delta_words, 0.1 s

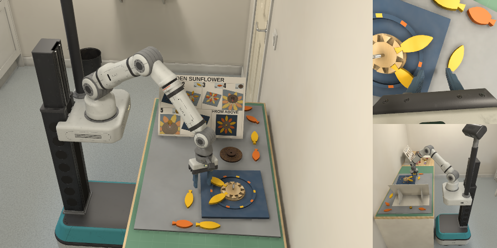R 83 1270 1251, -2 99 -14, -93 -7 -37, 50. Base. Camera 1339, 1 61 79, 100 -1 0

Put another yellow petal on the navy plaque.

R left 31 near 23 tipnear 4 cw 16 tipright 2
